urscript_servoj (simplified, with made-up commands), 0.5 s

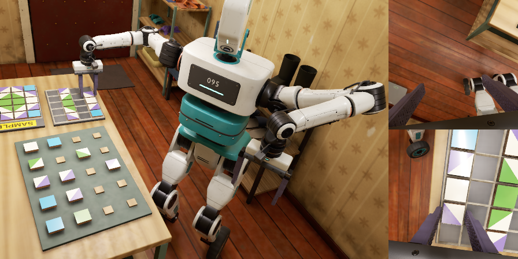R joints 106 134 -107 104 -102 88 -83, 113 -634 30, 0 0 -100, 83 -56 0, 53. L joints -23 127 29 118 -60 76 -139, 374 303 216, 0 0 -100, 0 -100 0, 128. Torso joints 323. Base. Camera 1168 379 971, -74 -30 -60, -49 86 17
right: servoj([1.8554, 2.3402, -1.8725, 1.8217, -1.7868, 1.5325, -1.4551])
right: rq_move(150)
left: servoj([-0.4056, 2.2112, 0.5134, 2.0662, -1.0396, 1.3229, -2.4203])
left: rq_move(0)
set_torso([0.323])
set_base([0.000, 0.000, 0.0000])

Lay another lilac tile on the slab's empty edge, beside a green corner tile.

right: servoj([1.8608, 2.3380, -1.8350, 1.8445, -1.7795, 1.5766, -1.4292])
right: rq_move(136)
left: servoj([-0.4071, 2.2109, 0.5127, 2.0670, -1.0410, 1.3210, -2.4198])
set_base([0.000, 0.000, 0.0003])
